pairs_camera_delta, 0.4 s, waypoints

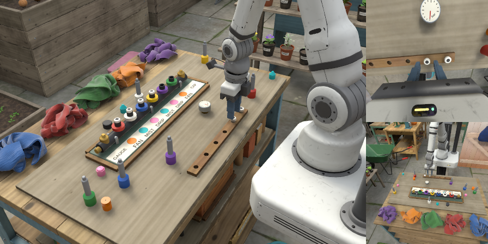R 161 -33 1171, 4 80 61, 53 -53 67, 34. Base. Camera 752, -4 -80 -61

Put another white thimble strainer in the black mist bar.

position x=-1 y=+16 z=+13 | base forward=+0 left=+0 turn_left=+0.0
